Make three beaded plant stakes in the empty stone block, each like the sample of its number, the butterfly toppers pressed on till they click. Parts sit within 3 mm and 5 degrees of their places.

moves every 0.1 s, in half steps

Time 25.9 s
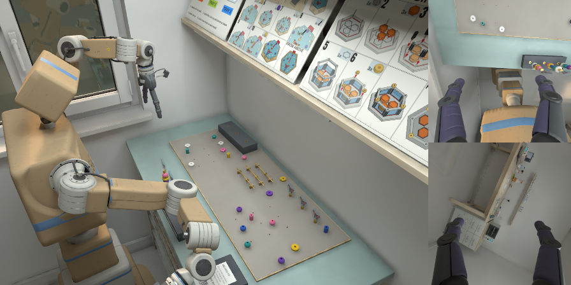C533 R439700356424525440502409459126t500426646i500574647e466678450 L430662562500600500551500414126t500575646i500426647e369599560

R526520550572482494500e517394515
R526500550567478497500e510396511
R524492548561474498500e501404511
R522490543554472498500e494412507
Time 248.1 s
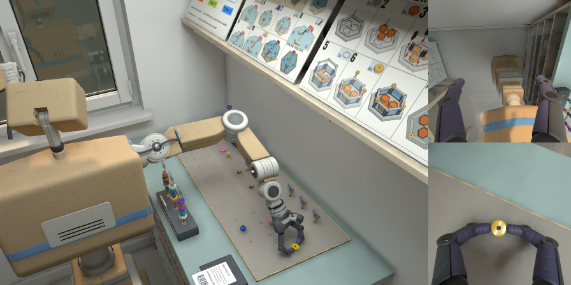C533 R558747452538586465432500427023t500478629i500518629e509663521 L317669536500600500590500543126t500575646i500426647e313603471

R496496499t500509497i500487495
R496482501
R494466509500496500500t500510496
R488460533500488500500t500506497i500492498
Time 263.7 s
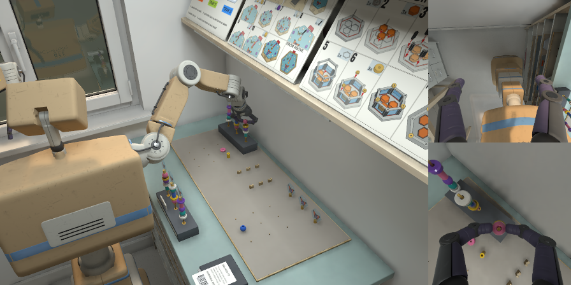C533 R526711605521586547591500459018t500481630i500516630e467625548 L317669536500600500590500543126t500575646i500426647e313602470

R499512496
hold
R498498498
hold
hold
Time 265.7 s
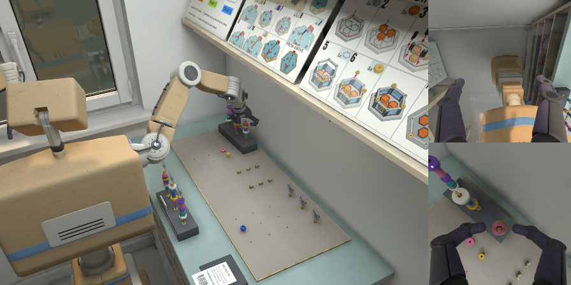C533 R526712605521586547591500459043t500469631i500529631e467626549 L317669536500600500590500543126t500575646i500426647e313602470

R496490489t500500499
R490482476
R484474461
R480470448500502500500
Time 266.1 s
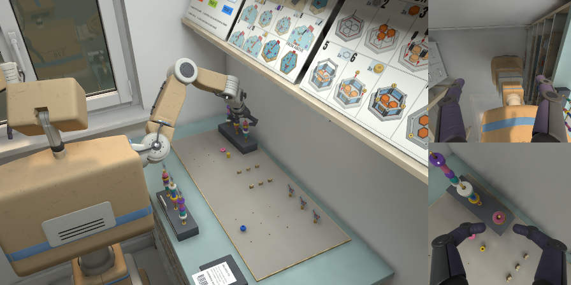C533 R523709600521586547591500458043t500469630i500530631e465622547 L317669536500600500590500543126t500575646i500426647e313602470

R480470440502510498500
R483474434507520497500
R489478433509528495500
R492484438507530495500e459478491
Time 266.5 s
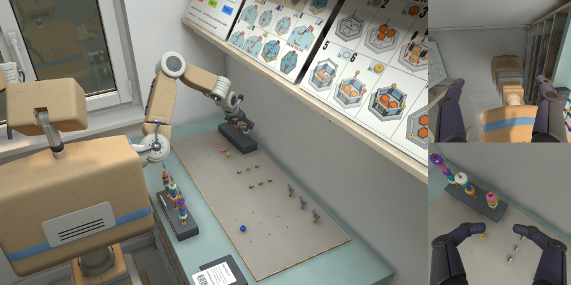C533 R521704586531582547583500444043t500469630i500530631e455615544 L316669536500600500590500543126t500575646i500426647e313602471

R494486440507530493500
R496486440507530493500
R497488449507526495500
R497492461505520495500
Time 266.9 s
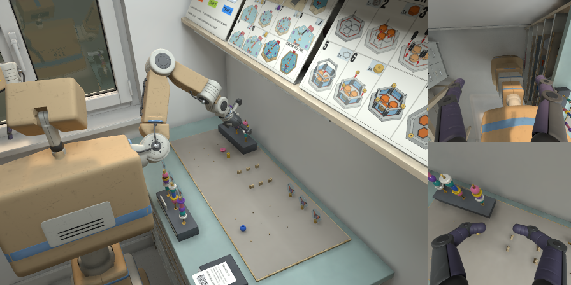C533 R520702575544578544570501429043t500469630i500530631e447612543 L317669536500600500590500543126t500575646i500426647e313602471

R497494471503514496500
R497494481500510498500
R500494488500506498500
R499496494
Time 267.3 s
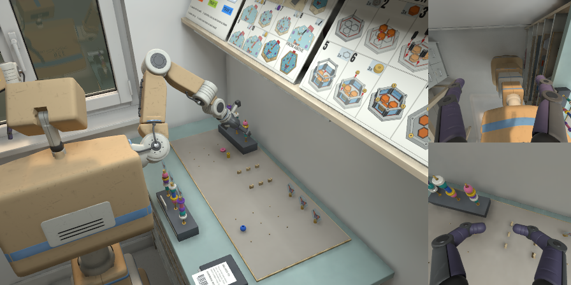C533 R520701572549577542565500424043t500469630i500530631e443612543 L317669536500600500590500543126t500575646i500426647e313602471

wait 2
Ri500501500
Rt500495506i500506505
Rt500482515i500519514
Rt500471516i500534516
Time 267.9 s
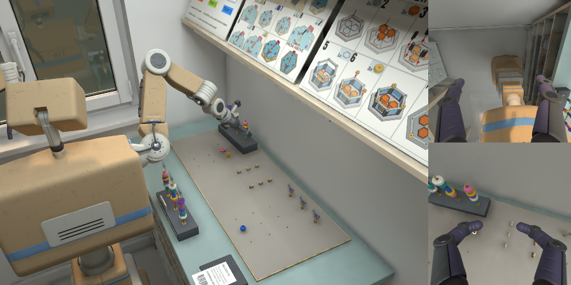C533 R520701572549577542565500424068t500458641i500542641e443612543 L317669536500600500590500543126t500575646i500426647e313602471

Rt500466509i500536509
Rt500475502i500524502
Rt500485499i500511499
Rt500494499
hold
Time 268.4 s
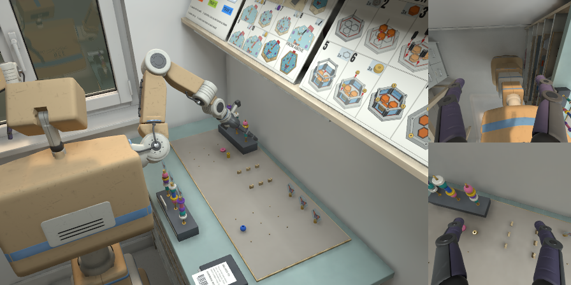C533 R520701572549577542565500424126t500425646i500574646e443612543 L317669536500600500590500543126t500575646i500426647e313602471

B501500500
B507500500
B516500500
B525500500
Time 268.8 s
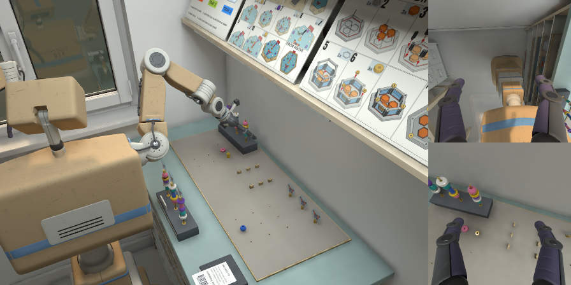C533 R518701575549577542565500424126t500425646i500574646e441612546 L315669540500600500590500543126t500575646i500426647e312602474

B530500500
B528500500
B519500500
hold
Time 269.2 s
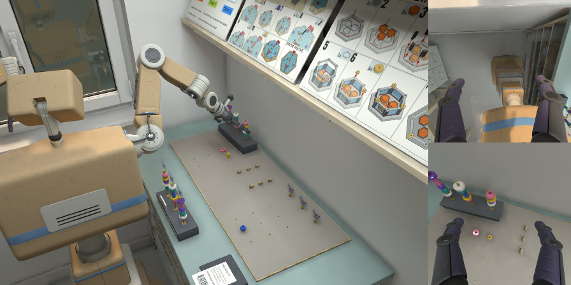C533 R513702586549577541565500424126t500425646i500574646e437612556 L310669551500600499590500543126t500575646i500426647e307602484

hold
hold
hold
hold
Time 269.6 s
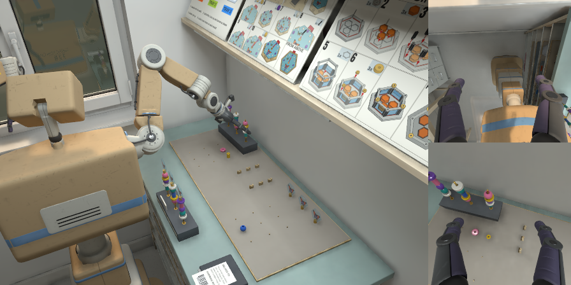C533 R514701585549577542565500424126t500425646i500574646e437612556 L310669549500600500590500543126t500575646i500426647e307602484

hold
hold
hold
hold
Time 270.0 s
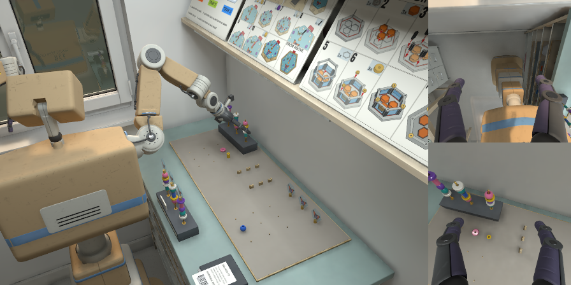C533 R514701585549577542565500424126t500425646i500574646e437612556 L310669549500600500590500543126t500575646i500426647e307602484

hold
R501488494500506498500t500507500i500492500
R502480488503512496500t500513500i500487500
R505486481505520495500t500512500i500488500
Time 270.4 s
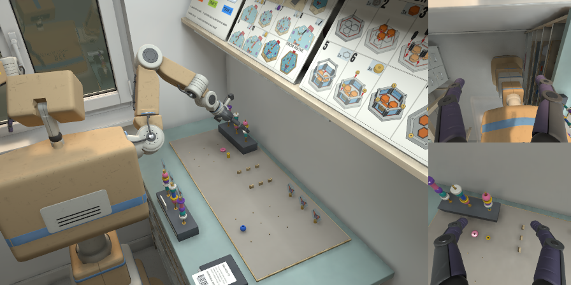C533 R514699583553575540560500420112t500435646i500564647e434612556 L310669550500600500590500543126t500575646i500426647e307602484

R508498477505528493500t500509500i500488500
R511504473505534493500t500506500i500488500
R511506473506536491500t500505500i500488500
R511506473504536490500t500505500i500488500
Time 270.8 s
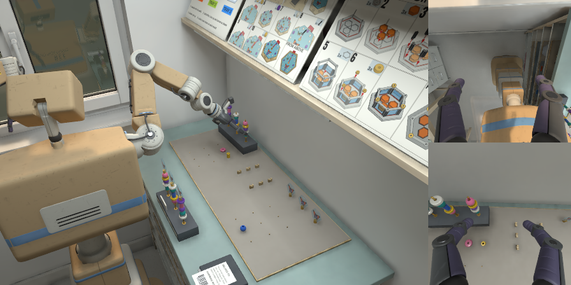C533 R517701578566570527538500408089t500444646i500550647e426619562 L310669550500600500590500543126t500575646i500426647e307602484

R511506471504536490500t500507500i500488500
R511506471504536490500t500508500i500488500e461552526
R511508471502538488500t500509500i500488500e466552523
R513508474502538488500t500508500i500488500e472552522
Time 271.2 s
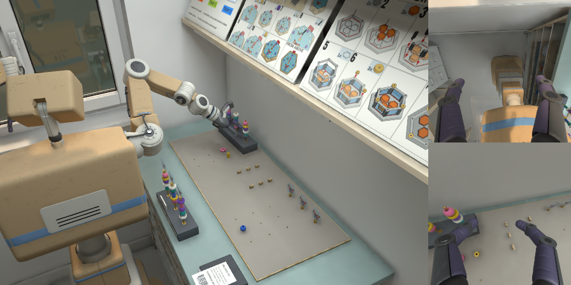C533 R520703572576565509512500401066t500454646i500536647e418629567 L310669549500600500590500543126t500575646i500426647e307602484

R515508472502536488500t500508500i500489500
R518510468500536490500t500508500i500495500
R520512467500538490500t500511500i500496500
R522514465500536488500t500512500
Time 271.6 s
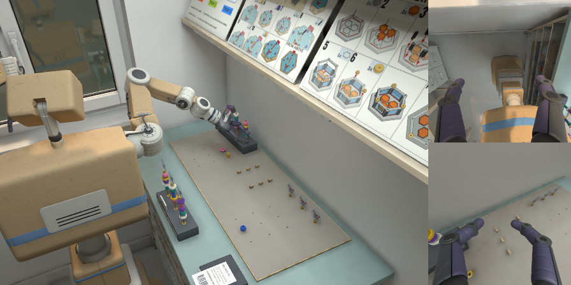C533 R524706565580558487484501401046t500465646i500528647e416640572 L310669550500600500590500543126t500575646i500426647e307602484

R525516462500536488500t500501500i500497500
R530520456498536487500t500505498i500489497
R537524451498534486500t500504499i500496499
R549532441498532486500t500511498i500490497
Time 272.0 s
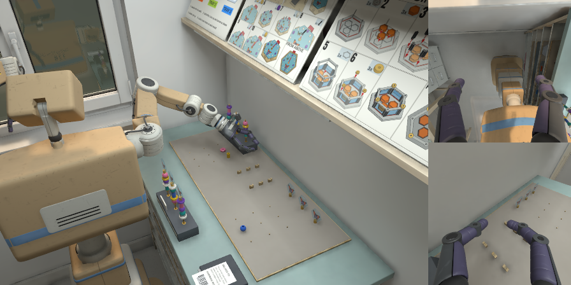C533 R532711555580550465459503409033t500472645i500521645e423651576 L310669550500600500590500543126t500575646i500426647e307602484

R558538433498532487500t500500501i500503501e574554517
R563536428499534492500t500500501i500506502
R565528428501534496500
R565518430502536500500
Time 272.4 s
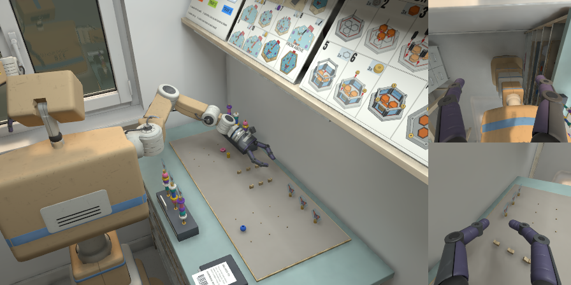C533 R546719539570545445436505423036t500473646i500525647e442661578 L311669550500600500590500543126t500575646i500426647e307602484

R557508439503534505500
R552502442505534509500i500501500
R550498448505534509500
R547502451507534509500
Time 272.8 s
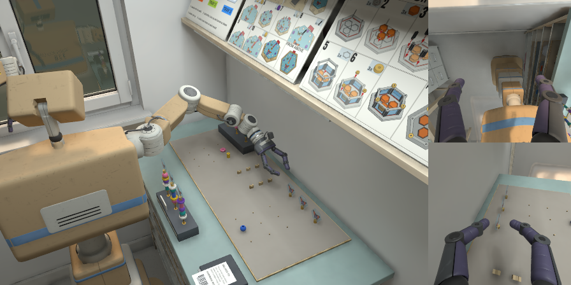C533 R557720527550551430418502443037t500473646i500526647e464661573 L310669549500600500590500543126t500575646i500426647e307602484

R542508454507530509500
R537518462507524507500
R527526472506518503500
R513524482504510503500
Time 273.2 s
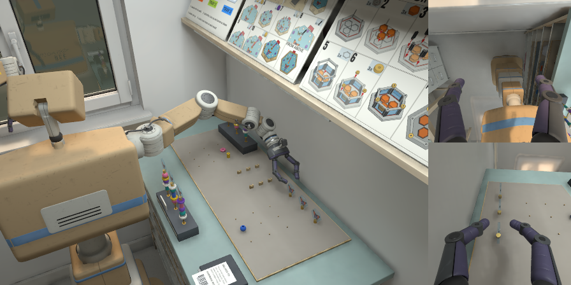C533 R564725520535555425409500458037t500473646i500526647e481663563 L310669549500600500590500543126t500575646i500426647e307602484

R503516492
R498508498
hold
hold
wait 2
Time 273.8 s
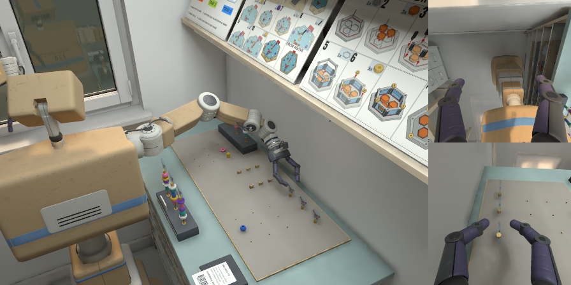C533 R564728519534556425409500459037t500473646i500526647e483664561 L310669549500600500590500543126t500575646i500426647e307602484

hold
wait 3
R498506498t500505500i500495500
R498514498500502498500
R498520498t500505500i500495500
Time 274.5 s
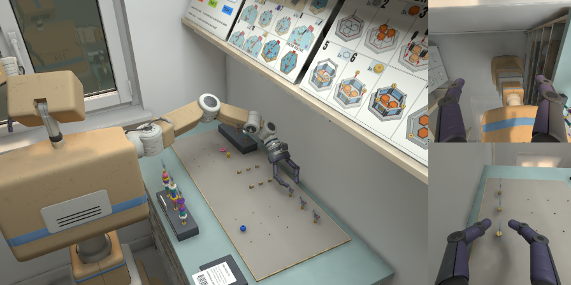C533 R564730520534556424409501459029t500477646i500523647e484666561 L310669549500600500590500543126t500575646i500426647e307602484

R498524498500502500500t500505500i500494500
R498526498t500505500i500495500
R499526496t500505500i500494500
R498520498t500505500i500494500
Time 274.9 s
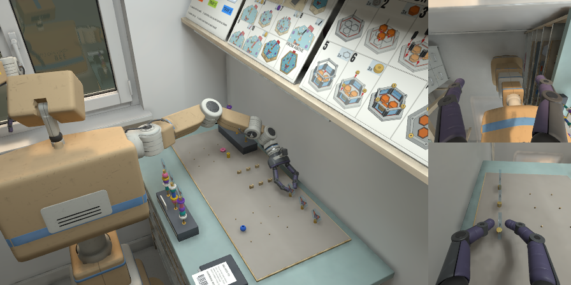C533 R564736520533556424408500460017t500483646i500517647e485670559 L310669549500600500590500543126t500575646i500426647e307602484

R498514498t500505500i500494500
R498506498t500505500i500494500
Rt500505500i500494500
Rt500505500i500494500
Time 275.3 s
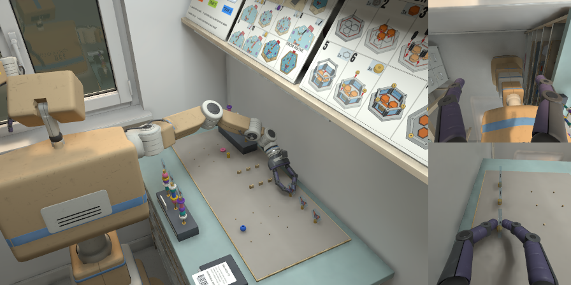C533 R564738520533556424408500460004t500489646i500510647e486672559 L310669549500600500590500543126t500575646i500426647e307602484

Rt500505500i500494500
Rt500503498i500494497
Rt500507496i500487493
R499494496t500513493i500478488
